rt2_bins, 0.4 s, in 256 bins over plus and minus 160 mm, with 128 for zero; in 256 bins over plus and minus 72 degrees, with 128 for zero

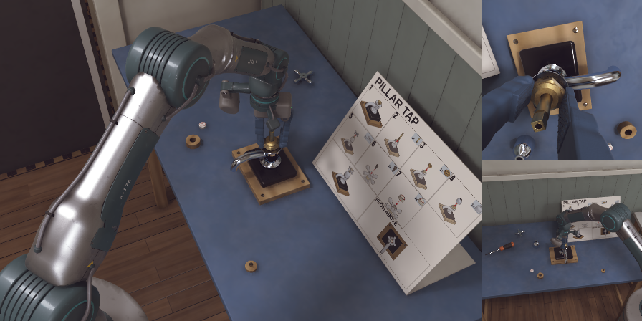R 680 154 936, 0 0 -100, -66 75 0, 36. Base. Camera -28 -489 2000, 45 46 -77, 71 -71 -1

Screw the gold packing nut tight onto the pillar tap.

0 139 131 128 128 128 43 255 128 128 128
